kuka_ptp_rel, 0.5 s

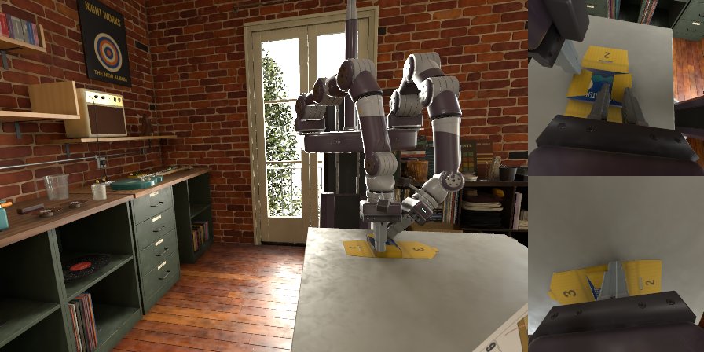R joints -18 76 -5 91 -3 14 -154, 485 -51 893, 6 1 -100, -8 -100 -1, 0. L joints -3 49 67 54 85 48 6, 398 5 900, 2 -74 -67, -99 7 -11, 25. Torso joints 884. Base. Camera 1190 -309 1211, -98 -7 -16, -7 100 -4

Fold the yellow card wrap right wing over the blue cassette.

R: PTP_REL {A1 0.02, A2 0.00, A3 0.03, A4 0.03, A5 0.00, A6 -0.08, A7 -0.01}
R: GRIP(0.1)
L: PTP_REL {A1 0.00, A2 4.45, A3 -6.52, A4 -1.85, A5 -5.39, A6 1.00, A7 8.10}
L: GRIP(65.8)
